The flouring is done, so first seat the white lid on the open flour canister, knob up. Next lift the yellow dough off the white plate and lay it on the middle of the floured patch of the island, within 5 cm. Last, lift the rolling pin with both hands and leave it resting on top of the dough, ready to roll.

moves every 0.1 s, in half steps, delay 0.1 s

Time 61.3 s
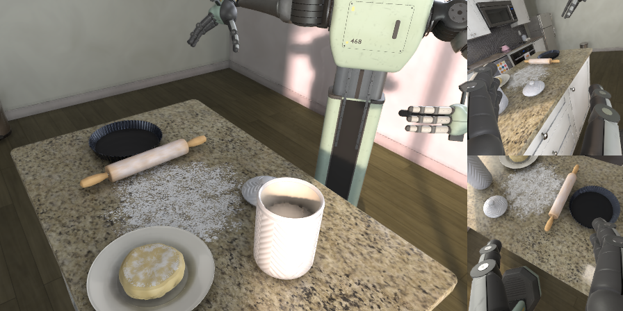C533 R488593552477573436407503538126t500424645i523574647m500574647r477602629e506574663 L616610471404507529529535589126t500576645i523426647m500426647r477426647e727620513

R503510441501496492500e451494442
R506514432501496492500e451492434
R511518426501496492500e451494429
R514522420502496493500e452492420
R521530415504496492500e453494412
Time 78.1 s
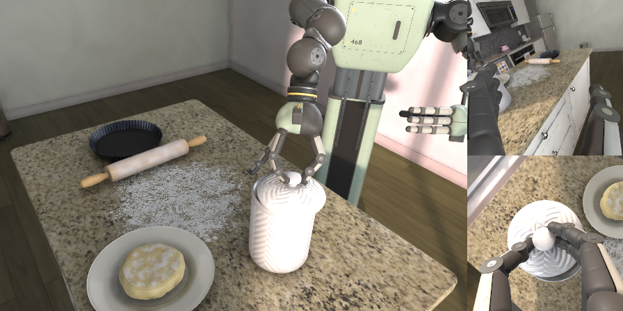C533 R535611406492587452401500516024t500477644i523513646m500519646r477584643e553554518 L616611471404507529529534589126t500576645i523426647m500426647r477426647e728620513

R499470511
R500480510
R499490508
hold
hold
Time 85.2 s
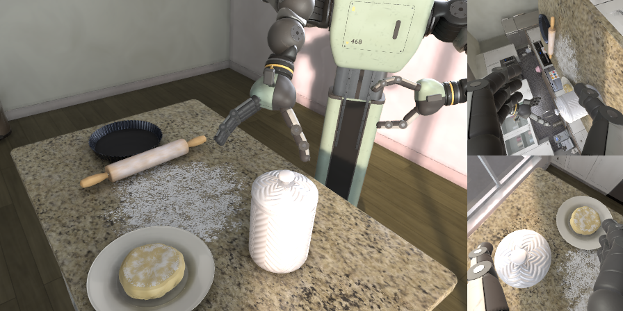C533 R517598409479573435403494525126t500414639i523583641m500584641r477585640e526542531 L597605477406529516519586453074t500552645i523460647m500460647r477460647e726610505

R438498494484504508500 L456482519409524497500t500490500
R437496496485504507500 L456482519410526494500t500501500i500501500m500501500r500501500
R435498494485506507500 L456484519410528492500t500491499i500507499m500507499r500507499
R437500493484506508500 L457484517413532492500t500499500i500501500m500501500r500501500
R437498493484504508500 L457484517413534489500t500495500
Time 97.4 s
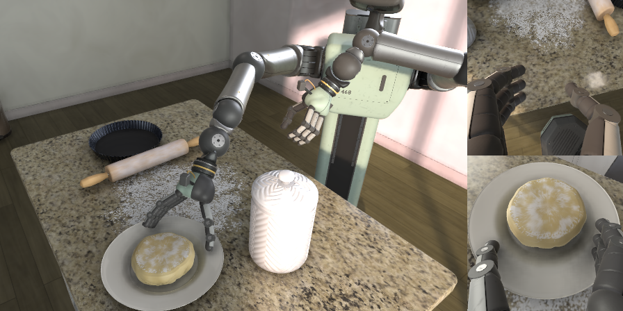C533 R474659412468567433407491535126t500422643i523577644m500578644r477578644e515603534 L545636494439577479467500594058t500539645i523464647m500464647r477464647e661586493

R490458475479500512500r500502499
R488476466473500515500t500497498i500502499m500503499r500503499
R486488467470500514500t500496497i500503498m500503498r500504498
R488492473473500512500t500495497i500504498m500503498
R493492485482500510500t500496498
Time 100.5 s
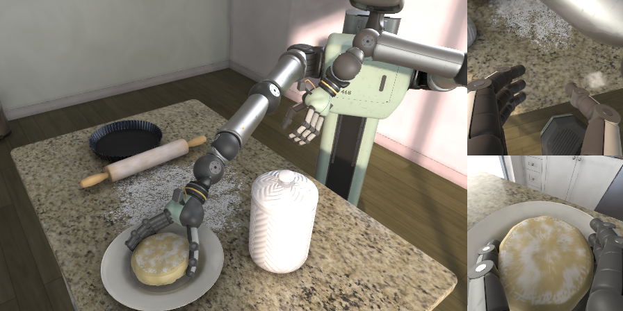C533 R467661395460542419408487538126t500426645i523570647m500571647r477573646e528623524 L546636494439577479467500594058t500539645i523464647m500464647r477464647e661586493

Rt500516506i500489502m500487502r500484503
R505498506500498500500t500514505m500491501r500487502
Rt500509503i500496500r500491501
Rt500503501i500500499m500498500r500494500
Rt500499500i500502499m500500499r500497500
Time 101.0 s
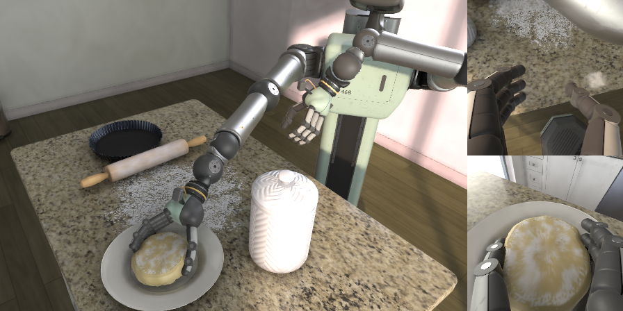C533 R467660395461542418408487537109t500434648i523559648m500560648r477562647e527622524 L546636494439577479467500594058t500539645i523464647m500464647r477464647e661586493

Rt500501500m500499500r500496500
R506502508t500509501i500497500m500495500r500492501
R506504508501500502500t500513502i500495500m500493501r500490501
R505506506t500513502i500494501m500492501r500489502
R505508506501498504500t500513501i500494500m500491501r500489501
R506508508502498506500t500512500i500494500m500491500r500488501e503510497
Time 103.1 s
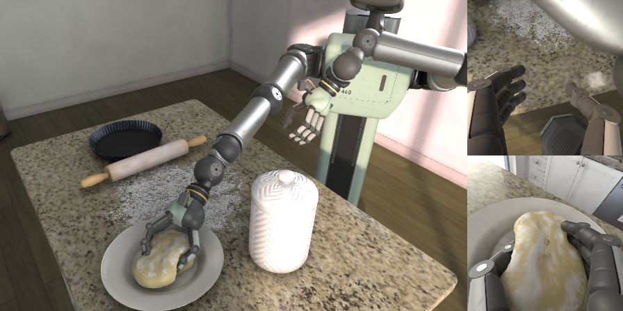C533 R467662395460542419408475531058t500461645i523530646m500536647r477539647e529626523 L546636494439577479467500594058t500539645i523464647m500464647r477464647e661586493

Rt500515498i500494499m500487498r500483498
Rt500515498i500495499m500487498r500483498
Rt500514498i500495500m500487498r500483498
R505506506501500502500t500514498
R506504508503498503500i500495500m500488498r500484498
R508502506504496505500t500513497m500488498r500484498
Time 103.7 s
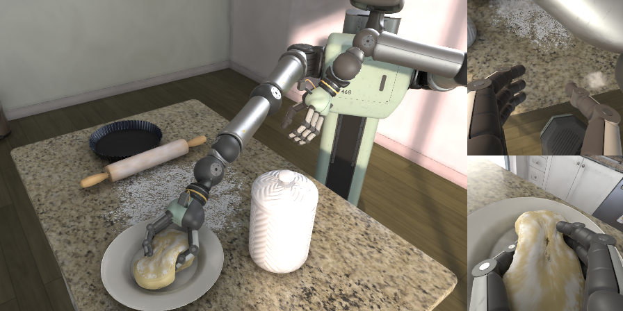C533 R467662395460542419409473531044t500467644i523524646m500529647r477532647e528625524 L546636494439577479467500594058t500539645i523464647m500464647r477464647e661586493

R506498508502496506500t500513497i500495499m500488498
R506492508t500513497r500485497
R505484506t500513497i500496499m500489498
R505474506t500513497i500496499r500486497
R506462508t500513497i500496499m500490498
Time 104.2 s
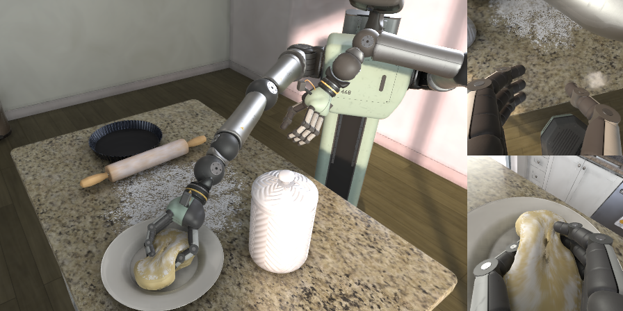C533 R467661395460542419409470528038t500469644i523520645m500525647r477527647e526621525 L545636494439577479467500594058t500539645i523464647m500464647r477464647e661586493

R506446508t500513497m500490498r500488498
R505430509t500513497i500497500
R505420509500500500500t500513497m500491498r500490498
R504416507t500513497i500498500m500491498r500490497
R506420508t500513497i500497500m500491498r500490497
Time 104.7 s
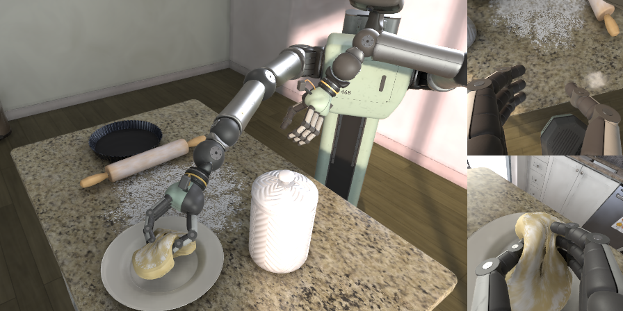C533 R467646395461542418409470528030t500473644i523516645m500521646r477521647e525611526 L545636494439577479467500594058t500539645i523464647m500464647r477464647e661586493

R506430508t500513497m500491498r500490497
R505448509
R509472508t500513496i500497499m500491497r500490497
Rt500513496
hold
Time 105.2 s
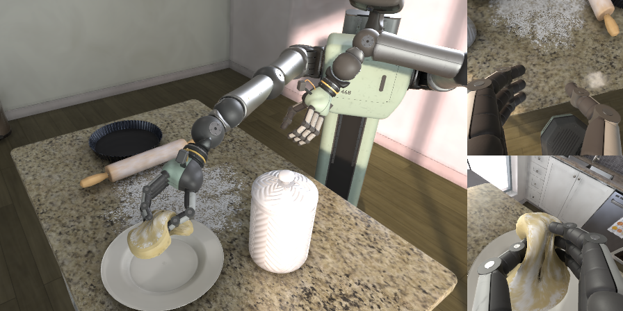C533 R467634395461543419409470528026t500475644i523514645m500519646r477518646e530610523 L545636494439577479467500594058t500539645i523464647m500464647r477464647e661586493

Rm500492498
R506494511r500491498
Ri500498500
R505496512t500512497r500492498
R499504524502502499500t500511497i500499500
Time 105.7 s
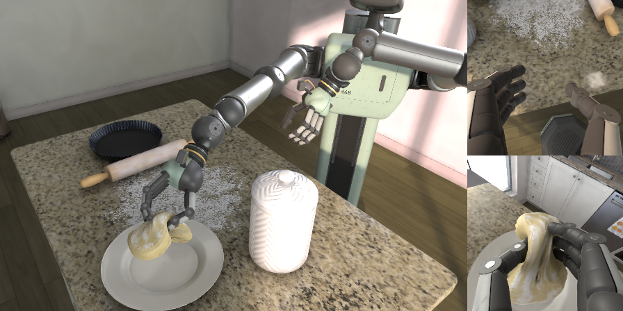C533 R467634395461542418409470528023t500475644i523512644m500516646r477516647e529610524 L545636494439577479467500594058t500539645i523464647m500464647r477464647e661586493

R504498536500502497500t500510498m500494499r500494498
R509488545t500509498e428450557
R512488558497500497500
R511496569496500495500i500499500
R511500582498502494500
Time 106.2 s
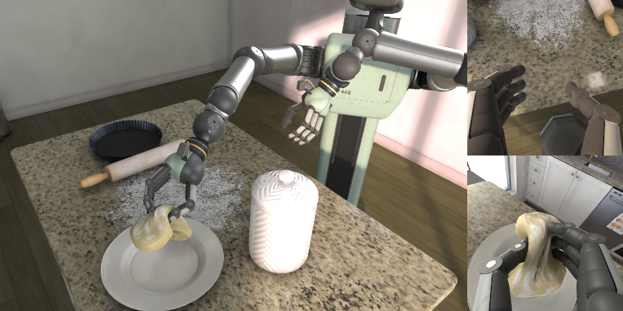C533 R467634405460542419409472530022t500475645i523512645m500515646r477515647e508596542 L545636494439577479467500594058t500539645i523464647m500464647r477464647e661586493

R511500592498502494500
R509498599498502494500t500508498
R508498600498502491500
R508498600498502491500
R508500600498502491500
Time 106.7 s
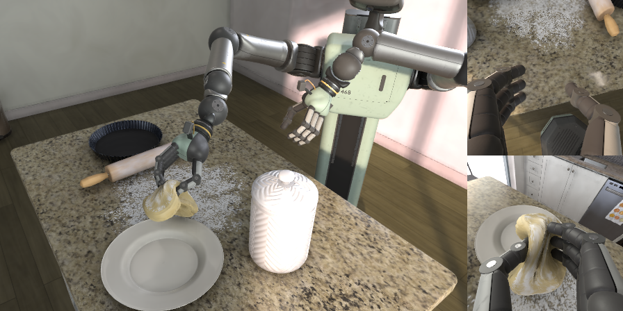C533 R468634428460542418408477533021t500476645i523512645m500515646r477515647e494592563 L545636494439577479467500594058t500539645i523464647m500464647r477464647e661586493

R508504600496504493500
R508512597498504494500
R508530587498502494500
R506550573e477554563
R504568549
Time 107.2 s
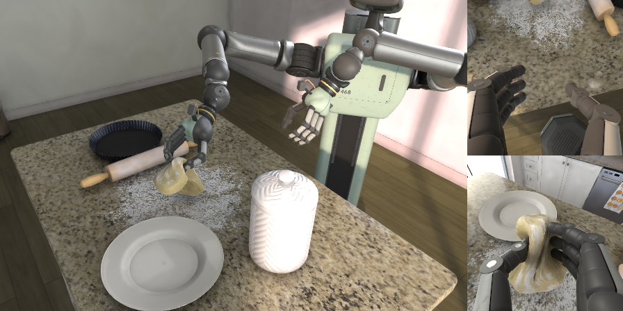C533 R469640456461542418408484536021t500476645i523512645m500515646r477514646e483602592 L545636494439577479467500594058t500539645i523464647m500464647r477464647e661586493

R504578523502500499500
R502576509i500499500
R502566506t500508498
R501548507e497522497
R502530509m500494498r500493499
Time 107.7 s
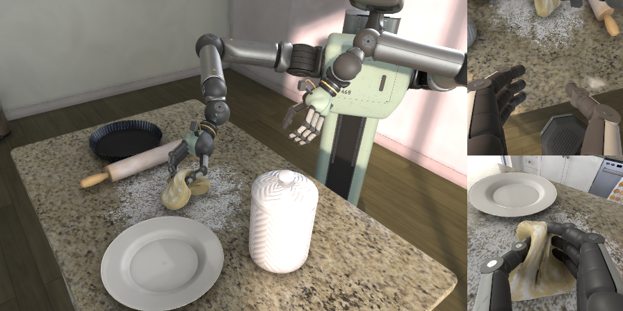C533 R469655459461541418408485536021t500477645i523512645m500516647r477515647e481609594 L546636494439577479467500594058t500539645i523464647m500464647r477464647e661586493

hold
Rr500493498
hold
R503516503503500500500i500499500r500493498
Rt500502501i500505503m500500501r500499501
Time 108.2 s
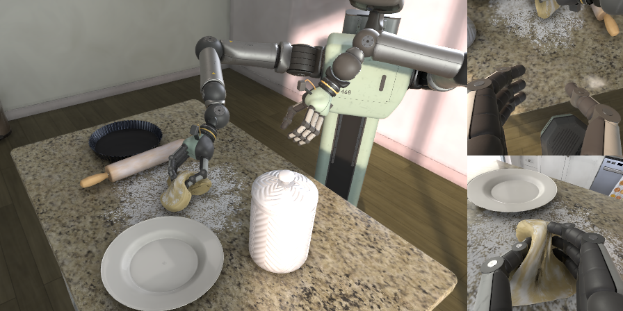C533 R469657460461542418408485536021t500477645i523512645m500516647r477515647e481610594 L545636494439577479467500594058t500539645i523464647m500464647r477464647e661587493

Rt500484506i500518505m500516504r500518505
Rt500465505i500542505m500541504r500533504
R501512504t500451500i500547502m500550500r500550499
Rt500459496i500536498m500541496r500542496
Rt500475495i500522496m500524495r500527495
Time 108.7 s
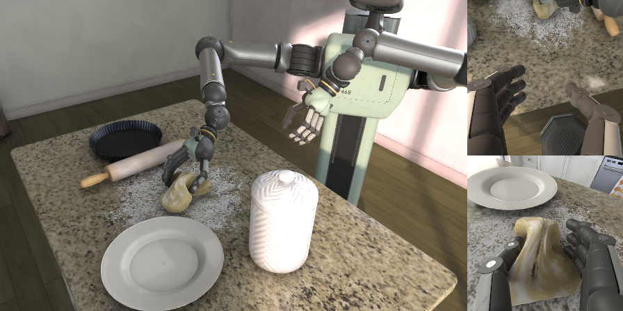C533 R469658460461542418408485537080t500452651i523547652m500550652r477545652e481610594 L545636494439577479467500594058t500539645i523464647m500464647r477464647e661587493

Rt500483494i500515496m500511496r500513496
Rt500487494
R504500502t500488494i500506498
hold
R503496503t500496497
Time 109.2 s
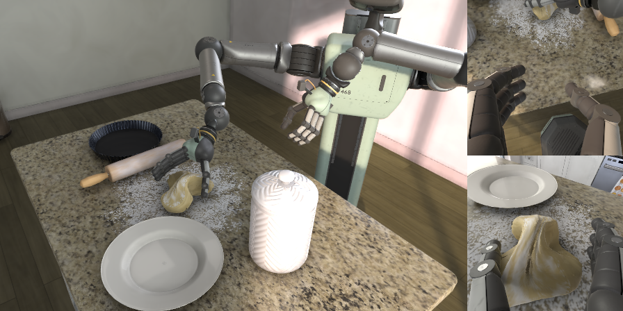C533 R469659460461542418408485536126t500422644i523573647m500573647r477573647e481610594 L545636494439577479467500594058t500539645i523464647m500464647r477464647e661586493

R503480500502504496500
R503460500505510491500t500500499
R507438502506516485500t500503502
R508426506507520481500t500505503
R510422515509520480500t500505503
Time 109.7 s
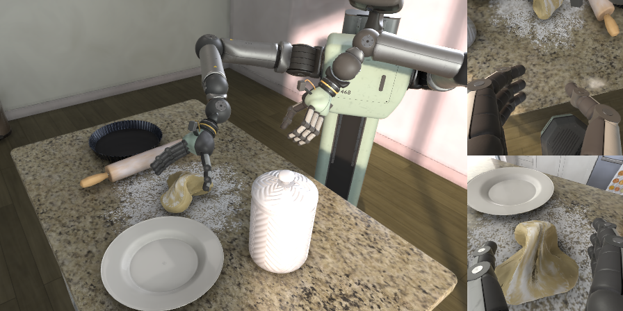C533 R469650460458549423410492544126t500420642i523574647m500574646r477573647e483604590 L545636494439577479467500594058t500539645i523464647m500464647r477464647e661586493

R512428521510520481500
R512442521508518485500
R510458515507512489500
R506478508503506495500
R504490502502502499500
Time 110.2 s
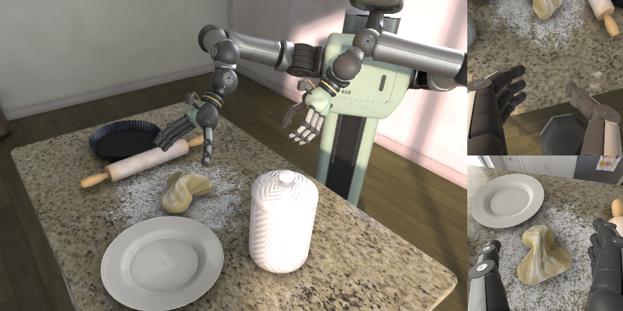C533 R471635465455560434417500556126t500424644i523574647m500574646r477573647e485596585 L546636494439577479467500594058t500539645i523464647m500464647r477464647e661586493

Re503490495
hold
hold
R484500506502500499500t500503500i500498500m500498500r500498500 L498502504498502501500
R460504508503502497500t500506500i500495500m500494500r500495500 L492504506498504504500
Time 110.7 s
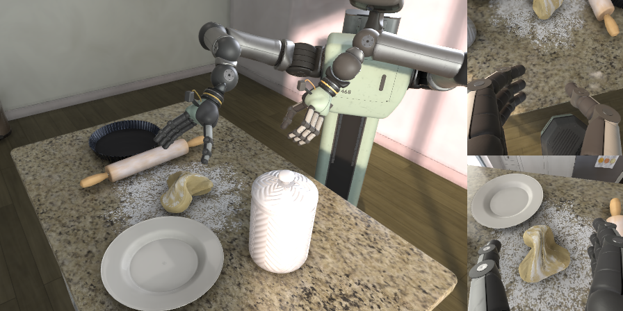C533 R471635465455560434417500556126t500424644i523574647m500574646r477573647e486595585 L545636494439577479467500594058t500539645i523464647m500464647r477464647e661586493

R434508511507502496500t500509500i500492500m500491500r500492500 L486508509496506508500
R419512512510502497500t500510500i500490500m500490500r500490500 L483510511495508509500
R409512513509504495500t500511500i500490500m500490500r500490500 L481514511495510509500
R405512514509504495500t500509500i500489500m500490500r500490500 L477516514495512512500
R405510514510502497500t500507500i500489500m500489500r500489500 L475516513495512512500
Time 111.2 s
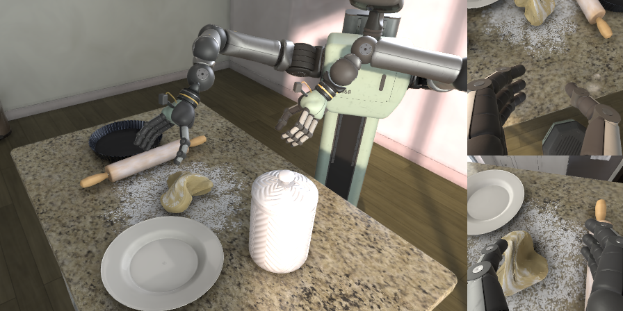C533 R453638467456566439419499558108t500436645i523562647m500561647r477562647e485597585 L541639496433572480473501596058t500539645i523464647m500464647r477464647e661590491

R406510515510502497500t500506500i500489500m500488500r500489500 L473516515493512514500
R406510515509504495500t500506500i500489500m500488500r500489500e514490457 L473516515493512514500
R405512517509504495500t500507500i500489500m500488500r500489500 L477516514495512512500
R409508513510504497500t500508500i500489500m500489500r500489500 L481512511496510511500
R418510514510504497500t500509500i500496500m500495500r500496500 L485510510495508509500
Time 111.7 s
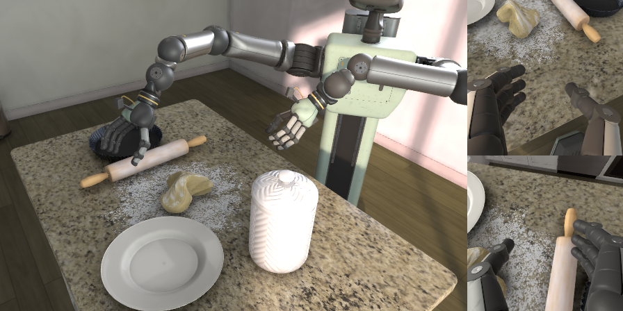C533 R423642471459575448420498560079t500446645i523544647m500543647r477544647e489595572 L532644500423562485485504599058t500539645i523464647m500464647r477464647e660600489

R434506511t500510500i500495500m500496500r500495500e538506408 L489508509496506508500
R454500510503502500500t500510500e540516417 L492506506499506506500
R478494508t500499500i500499500m500499500r500499500e528518443 L497500505500504503500
R497496505501502502500t500502500i500497500m500496500r500497500e514510473
Ri500498500m500499500r500499500e505506488
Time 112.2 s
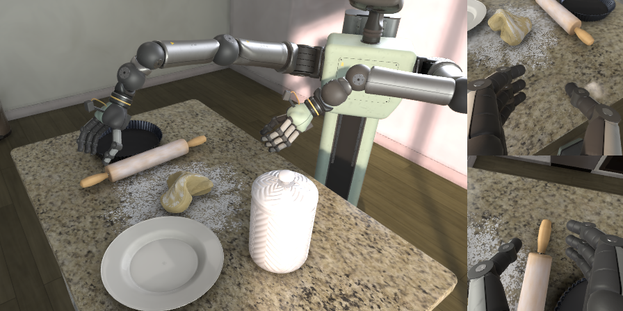C533 R410644472460578452421496561064t500456645i523539647m500538647r477538647e496597557 L529645501419558488489506599058t500539645i523464647m500464647r477464647e660603488

Rt500504500
Rt500504500
Rt500504500
Rt500501500m500499500r500499500
R507496505t500504499i500497499m500498499r500497499 L504498502
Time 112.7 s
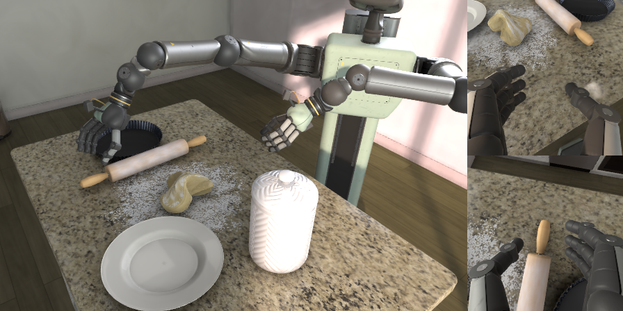C533 R409644472459578453421496561060t500459645i523537647m500537647r477537647e496597556 L529645501419558488489506599058t500539645i523464647m500464647r477464647e660602488

R508496506t500502500i500500499m500501500r500500499
Ri500501500m500501500
Rt500501500r500501500 L504496502
hold
hold
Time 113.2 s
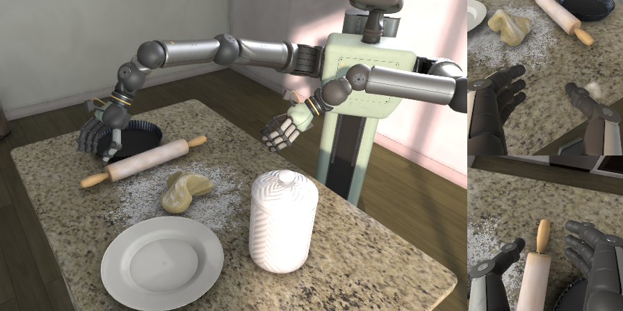C533 R410644473459578453421496561058t500461645i523537647m500537646r477537646e496597557 L529645501419558488489506599058t500539645i523464647m500464647r477464647e660602488

R502514499t500503500i500496500m500497500r500497500
R498530494t500505500i500495500m500495500r500495500 L503498503
R495542488t500505500i500495500
R493546488t500502500i500499500m500499500r500500501
R491548486t500504499i500498500m500498500r500498500
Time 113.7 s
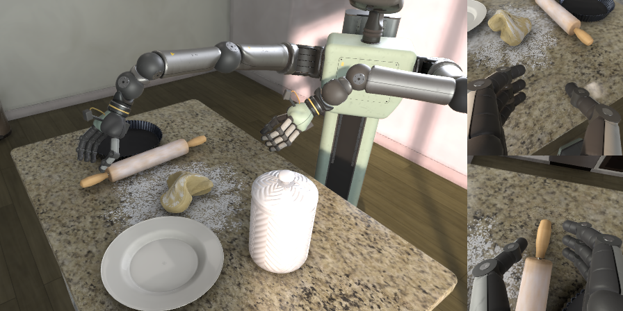C533 R408653470459578453421496561050t500465645i523533647m500533647r477533646e498604551 L529645501419558488489506599058t500539645i523464647m500464647r477464647e660602488

R493546488t500502500r500499500
R495538491m500499500
R497524497498500501500t500505499i500497499m500497499r500497499
R503512500t500501500i500499500m500499500r500499500
Rr500499500
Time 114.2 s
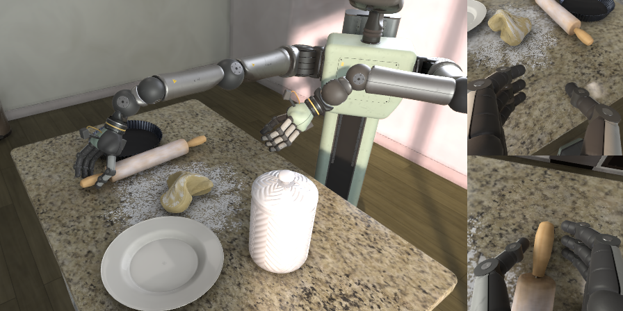C533 R405663466459578453421496561044t500469645i523530646m500530646r477531646e500614546 L529645501419558488489506599058t500539645i523464647m500464647r477464647e660602488

hold
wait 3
R506496508
hold
hold
hold
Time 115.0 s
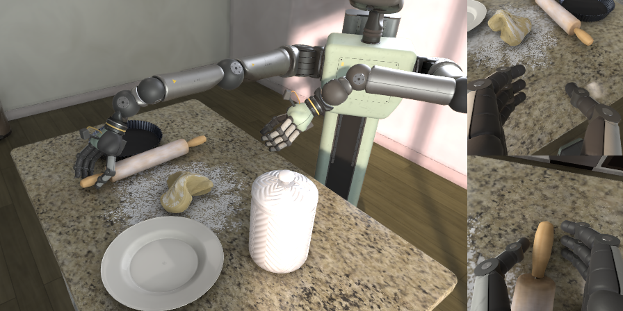C533 R405662467459578452421496561045t500468645i523531647m500531646r477531646e500613546 L529645501419558488489506599058t500539645i523464647m500464647r477464647e660602488

Rt500503500i500496500m500497500r500497500
Rt500507500i500493500m500493500r500494500
Rt500510500i500490500m500490500r500491500
Rt500512500i500489500m500489500r500489500
Rt500511500i500489500m500489500r500489500
Rt500498500i500494500m500495500r500496500
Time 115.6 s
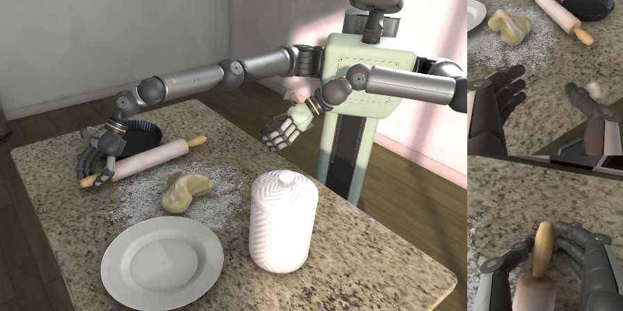C533 R405663467459578453421496561025t500478645i523519647m500521647r477519646e500613546 L529645501419558488489506599058t500539645i523464647m500464647r477464647e660602488

Ri500495499m500500499r500495500
Rt500506498i500498499m500497499r500499500
Rt500515496i500496498m500495499r500496499
Rt500520494i500494498m500491498r500495498
Rm500490497r500495498
